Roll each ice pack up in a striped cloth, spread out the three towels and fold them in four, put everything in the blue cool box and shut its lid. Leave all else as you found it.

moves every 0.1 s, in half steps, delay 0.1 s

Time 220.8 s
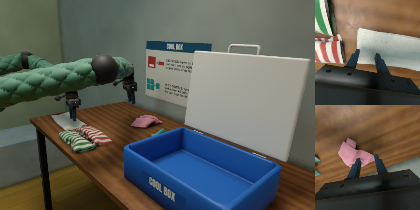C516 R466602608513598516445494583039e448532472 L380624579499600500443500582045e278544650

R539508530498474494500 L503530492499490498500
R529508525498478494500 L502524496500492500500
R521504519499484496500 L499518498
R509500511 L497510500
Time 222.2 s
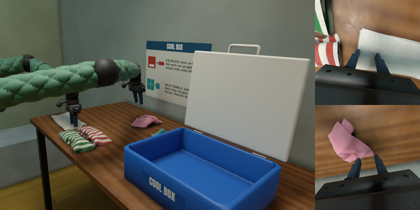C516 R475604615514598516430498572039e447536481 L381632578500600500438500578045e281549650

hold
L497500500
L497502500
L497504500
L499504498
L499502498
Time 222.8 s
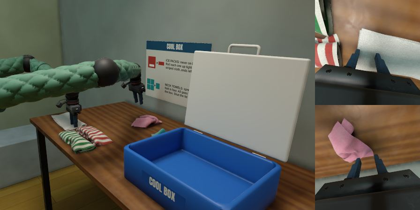C516 R475605615514598516430498572039e447536481 L381633578500600500438500578045e281550650

L497502500
L497502500
L497504500
L497504500
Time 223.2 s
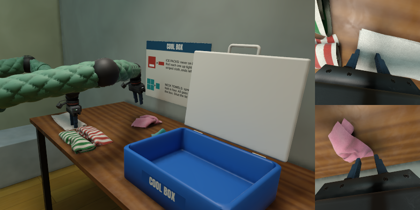C516 R475605615514598516430498572039e447536481 L381634578500600500438500578045e281550650

R497498500 L497502500500498500500
hold
L497502500500500500494
L496502501
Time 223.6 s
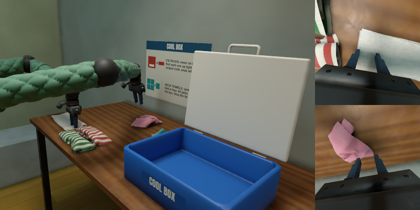C516 R475605615514598516430498572039e447536481 L381634578500600500437500578045e281551650

L494502502500500500490
L494502502
L494502502500500500495
L494502502
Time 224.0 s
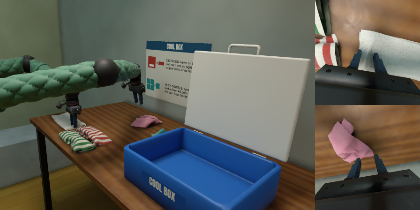C516 R475605615514598516430498572039e447536481 L381634578500600500437500578035e281551650

L495502504500500500495
L494502505
L493502504500500500495
L493502504
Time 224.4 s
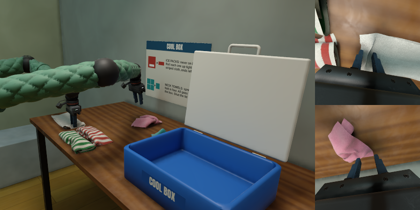C516 R475605615514598516430498572039e447536481 L380634579500600500438500578026e280551650

L494502502500500500495
L494504502
L494502502500500500495
L493502504
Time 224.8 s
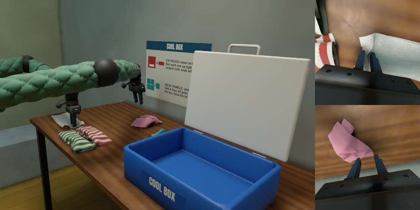C516 R475605615514598516430498572039e447536481 L380634580500600500437500578017e279551650

L493502504500500500496
L493502504
L493504504500500500497
L493502504
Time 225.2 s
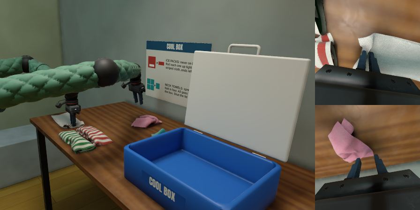C516 R475605615514598516430498572039e447536481 L379634581500600499438500578010e278551651

L494502505
L494502505
hold
L494504502
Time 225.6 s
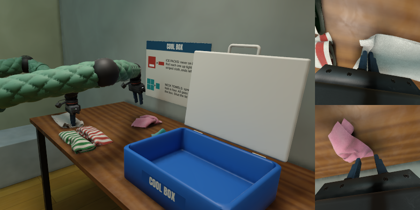C516 R475605615514598516430498572039e447536481 L379634581500600499438500578005e277551651

hold
L496502501
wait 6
L496492501
L494480502
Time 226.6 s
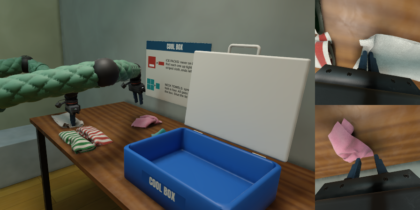C516 R475605615514598516430498572039e447536481 L378634582500600499438500578005e276551652

L490468506497500497500
L487458509495500494500
L483456517492500491500
L481458521488500489500
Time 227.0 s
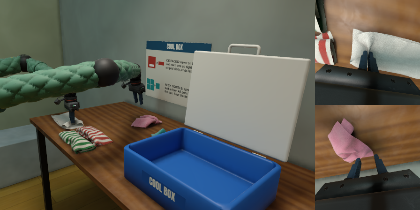C516 R475605615513598516430498572039e447536481 L377628583502600498437503578004e272549653

L480462523485500489500
L478464524485500489500e443514517
L477464525485500489500
L475464527485500489500
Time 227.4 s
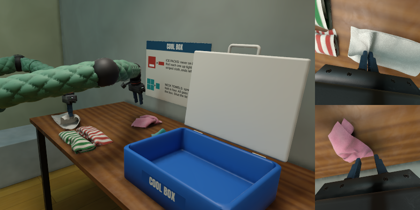C516 R475605615514598516430498572039e447536481 L373620588509599488438515577004e260550657

L474470528487500488500
L474474531487500488500
L472482532485500489500
L472490532485500489500
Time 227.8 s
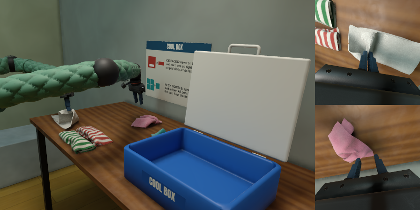C516 R475605615514598516430498572039e447536481 L368614594518596478440528575004e245553660

L471494533485500489500e437530507
L471494533485500489500
L471496533487500488500
L472500532488500489500
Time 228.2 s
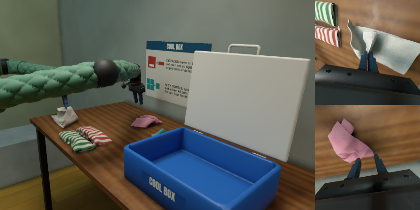C516 R475605615514598516430498572039e447537481 L363613601525591468443541571004e230558662

L474510531488500489500
L475518529488500492500
L475526529489500491500
L475528527489500491500
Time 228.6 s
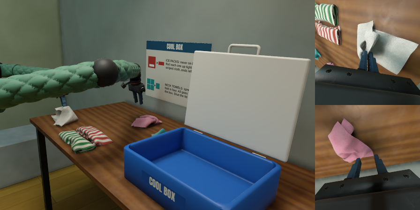C516 R475605615514598516430498572039e447536481 L357615608532586460446551567004e217565662

L475530527491500492500e462530496
L477526525493500495500e475524495
L483522520495500497500
L488518513497500497500
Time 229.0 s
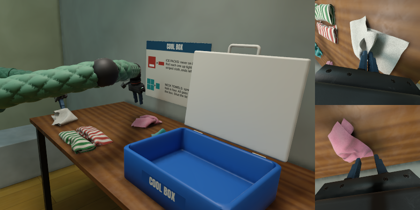C516 R475605615514598516430498572039e447536481 L352621614536581455449558564004e208571661

L492508507
L497500500499500498500
hold
hold
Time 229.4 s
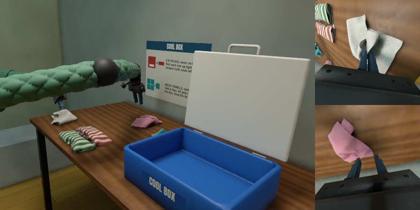C516 R475605615514598516430498572039e447536481 L351624616538580453450560563004e205573660

hold
hold
L500496497
L502496496
hold
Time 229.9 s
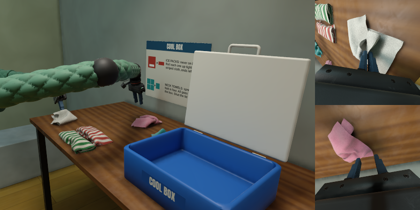C516 R475605615514598516430498572039e447536481 L351624616538580453450560562004e205573660

hold
hold
L494500502
L492502507
L491502508
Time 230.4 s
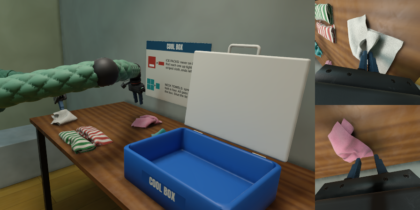C516 R475605615514598516430498572039e447536481 L351624616538580453450560562004e205573660

L492502507
L491504508
L491504508
hold
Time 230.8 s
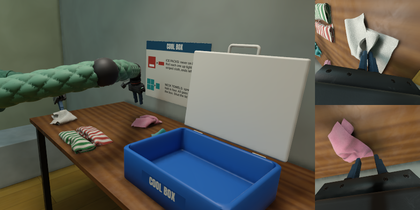C516 R475605615514598516430498572039e447536481 L349626618538580453450560562004e203574660

hold
hold
L499498498500498500504
L497498500500498500515
L496498501
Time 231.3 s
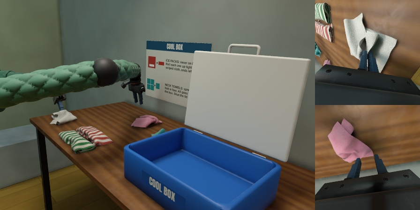C516 R475605615514598516430498572039e447536481 L349626619538580453450560562007e202574660

L495498504500500500505
L492498507
L491496511501500502504
L488496513
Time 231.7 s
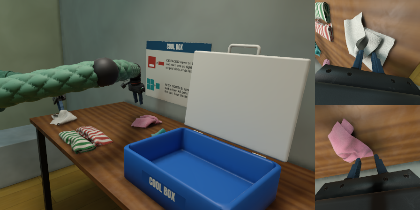C516 R475605615514598516430498572039e447536481 L348626620538580453450560562024e201574660

L486494515502500499503
L488494510504500502500
L490490506508500506503
L493480501513500512500e529470506
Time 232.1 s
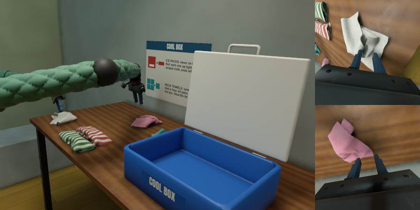C516 R475605615514598516430498572039e447536481 L345626623538581454449559563031e199574659

L490468498519500516504
L491452492523500517500
L489450491521500519500
L491450492517500514500
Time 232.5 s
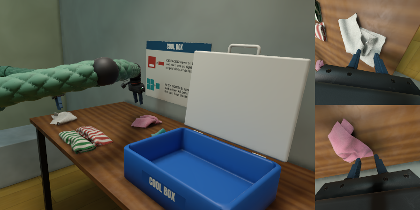C516 R475605615514598516430498572039e447536481 L343620623529589465444546569038e202566660

L491462492513500509500
L493478495
hold
hold
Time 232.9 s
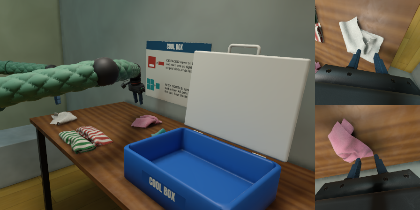C516 R475605615514598516430498572039e447536481 L342612622522594474441534573038e205559661

hold
L496502493504502505500
L493510485509502508497
L489518478516500512500
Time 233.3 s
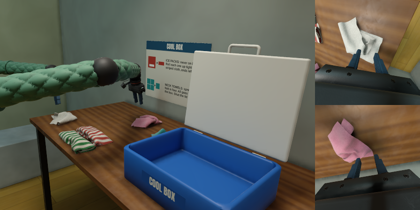C516 R475605615514598516430498572039e447536481 L341613621520595475441532574038e206559661

L486524475519500516500e545482503
L487524479520500517497
L490526485520502517500
L492524491513502512500
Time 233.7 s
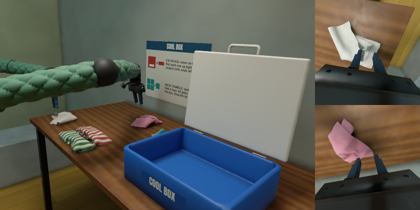C516 R475605615514598516430498572039e447536481 L339619617509599489438515577032e213555661

L498524494
L497526497
L497526497
L497524497
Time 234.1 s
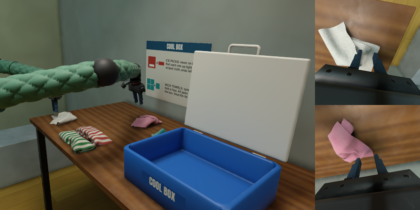C516 R475605615514598516430498572039e447536481 L338624616505600492438509578032e217556662

L500522497
L500518497
L499514498
hold
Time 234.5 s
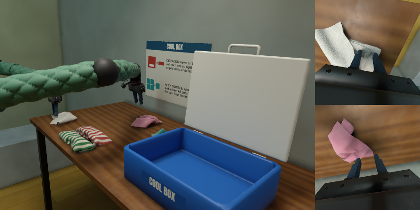C516 R475605615514598516430498572039e447536481 L339629616505600492438509578032e218559662

hold
hold
L497498500503498500490
L495498504503498500481
L494498505
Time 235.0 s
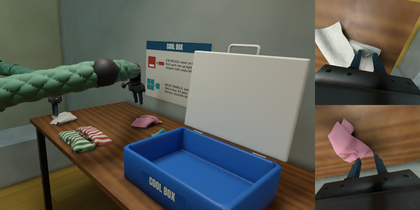C516 R475605615514598516430498572039e447536481 L338630616505600493438509578032e217559662

L494498505500500500480
L494498502
L496498501500500500495
hold
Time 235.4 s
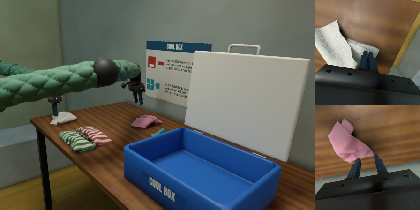C516 R475605615514598516430498572039e447536481 L338630617505600494437508578004e216559662

hold
L497496500
hold
hold
hold
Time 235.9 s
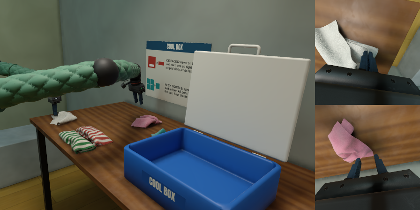C516 R475605615514598516430498572039e447536481 L337630617505600494437508578002e216559662

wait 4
L499496498497500497500
L497494500493500492500
L493492501487500488500
L492492499483500486500e465518496
L492492499481500484500
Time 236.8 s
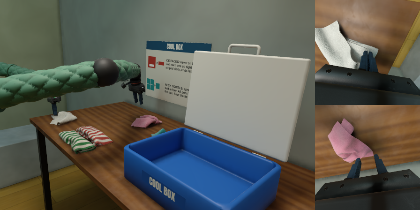C516 R475605615514598516430498572039e447536481 L337629618510599489438515577002e211561661

L492494499481500484500
L491494502481500484500
L493494501481500484500
L493496501481500484500
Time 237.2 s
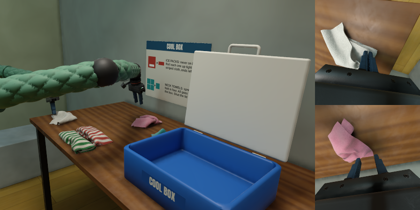C516 R475605615514598516430498572039e447536481 L335628618520595476440531574002e202565660

L493496501481500484500
L493498501481500484500
L493498501481500484500
L496498501484500488500
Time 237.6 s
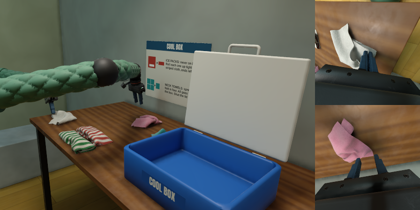C516 R475605615514598516430498572039e447536481 L334628619530588463445548568002e192570658

L496498501489500491500
L499498498495500494500
hold
hold
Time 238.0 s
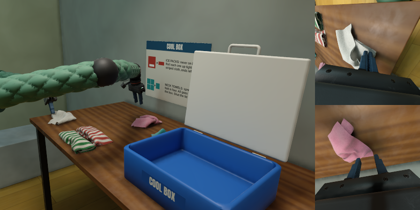C516 R474605615514598516430498572039e447536481 L333628619536582456449557564002e188573657

hold
L497498497493500495500e500506500
L496500498488500492500
L496500501485500489500
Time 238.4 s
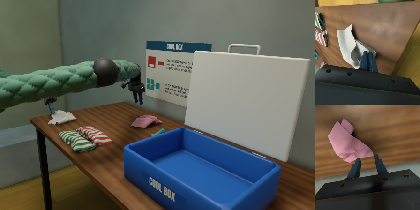C516 R474605615514598516430498572039e447536481 L333629619538580454450560562002e187573656

L496500501485500489500
L497502500485500489500
L497502500487500491500
L499498498492500494500
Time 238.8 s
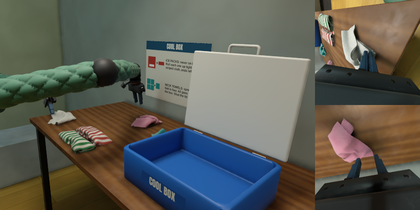C516 R474605615514598516430498572039e447536481 L332629619544572445455570556002e183577655

hold
hold
hold
L500498500500500500510
L500498500500500500512
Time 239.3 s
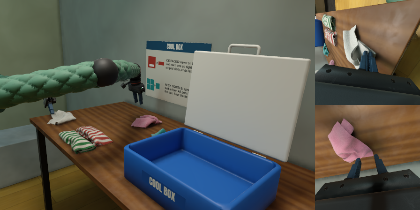C516 R474605615514598516430498572039e447537481 L332629619545569444456572554002e181578654

L498496501
L495494504502500499507
L492494509
L488492513500500500503
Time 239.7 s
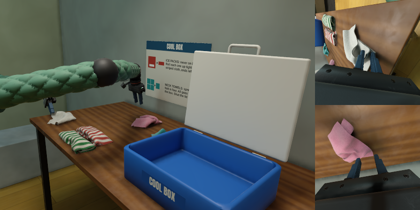C516 R474605615514598516430498572039e447537481 L332629621545570444456572554018e181578654

L486490517
L484488519500500500505
L489482512507500505500
L494474502513500509505e518476508
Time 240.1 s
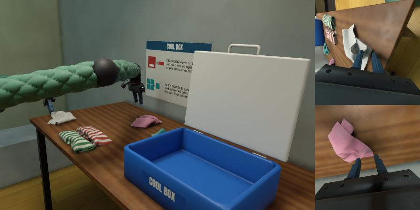C516 R474605615514598516430498572039e447537481 L329628624545570444456572554026e178578653

L500458494520500514500e530464514
L502448490523500517504e540462516
L505454485523500520500e550466518
L508464482523500520500e554464519
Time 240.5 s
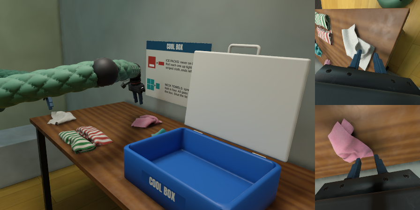C516 R475605615514598516430498572039e447536481 L329619624537581455449558563035e181570655

L513472475523500517500
L518480466523500517503
L524482458521502519500
L528488452520502517500
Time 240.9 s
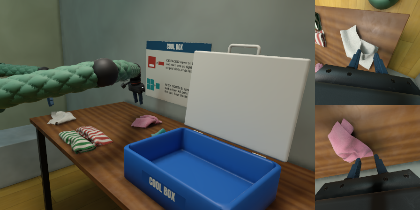C516 R475604615514598516430498572039e447537481 L332614618525592469442540571038e192563658

L526494456517500514500
L520496465513500509500
L509498479507500505500
hold
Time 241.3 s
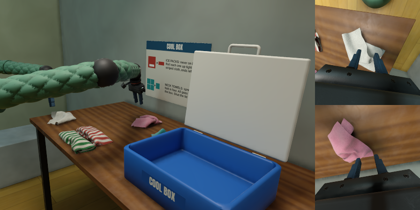C516 R475605615514598516430498572039e447536481 L337614610517597480440526575038e207558661

hold
L499496498
hold
L498496501499504498500
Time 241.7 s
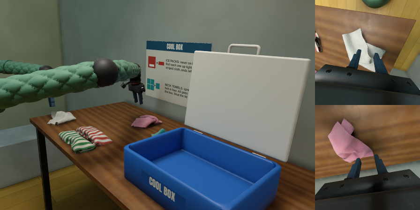C516 R475605615514598516430498572039e447536481 L337614610517597480440526575038e208557661

L497498505500510497500
L495498510502518493494e494504500
L495496512502526487500
L495496515503532485490
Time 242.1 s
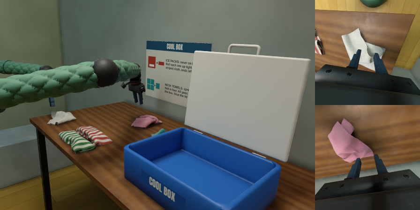C516 R475605615514598516430498572039e447536481 L337614612518596479448528581038e207557661

L496498517502534487500
L496498517502532487495
L495498515502532487500
L493496514501532486496
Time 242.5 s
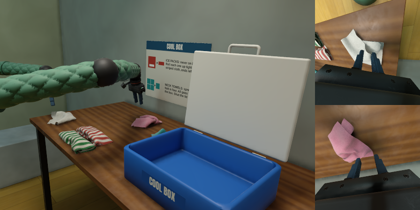C516 R475605615514598516430498572039e447536481 L336614616522594475472530591023e202560660

L495496512503534485500
L494498511504534486496e489514499
L494498511504534486500e494512500
L494498508502532487496e494512500
